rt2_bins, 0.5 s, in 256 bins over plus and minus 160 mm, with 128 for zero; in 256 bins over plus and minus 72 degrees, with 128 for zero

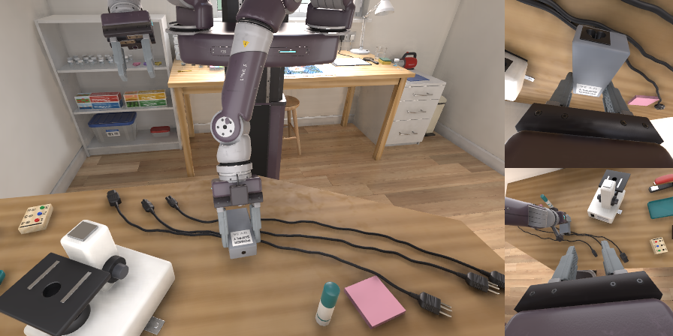R 298 -272 329, 65 19 -73, 22 -97 -6, 46. L 521 -58 60, 46 7 -88, -16 99 0, 54. Camera 899 -55 496, -82 4 -57, 4 100 1

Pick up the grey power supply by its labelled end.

0 141 119 66 123 138 140 131 75 137 132 128 128 185 138
